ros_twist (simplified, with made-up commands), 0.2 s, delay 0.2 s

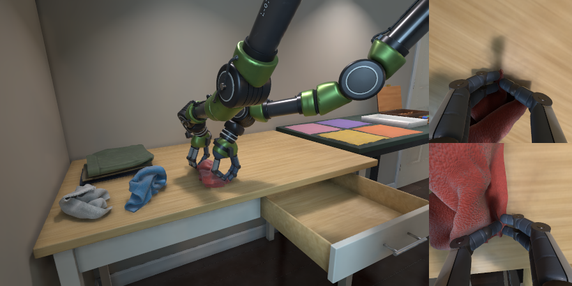R 534 200 836, 14 -6 -99, 5 -100 7, 0, tips 0 -6 140, 12 8 143, -12 9 143. L 698 251 836, 13 14 -98, 42 -90 -7, 0, tips 0 7 140, 12 -10 143, -12 -10 143. Base. Camera -201 533 1184, 90 -36 -26, -38 -92 -5

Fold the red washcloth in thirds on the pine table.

right_twist: {linear: {x: 0.003, y: 0.010, z: -0.003}, angular: {x: 0.00, y: 0.00, z: 0.00}}
right_gripper: {position: 0.000}
right_thumb: {thumb_x: 0.000, thumb_y: 0.010, thumb_z: -0.005}
right_index: {index_x: 0.000, index_y: -0.012, index_z: 0.000}
right_middle: {middle_x: 0.000, middle_y: -0.014, middle_z: -0.003}
left_twist: {linear: {x: 0.000, y: 0.000, z: 0.000}, angular: {x: 0.00, y: 0.00, z: 0.00}}
left_gripper: {position: 0.000}
left_thumb: {thumb_x: 0.000, thumb_y: -0.016, thumb_z: -0.004}
left_index: {index_x: 0.000, index_y: 0.013, index_z: -0.003}
left_middle: {middle_x: 0.000, middle_y: 0.016, middle_z: -0.005}
cmd_vel: {linear: {x: 0.000, y: 0.000}, angular: {z: 0.00}}
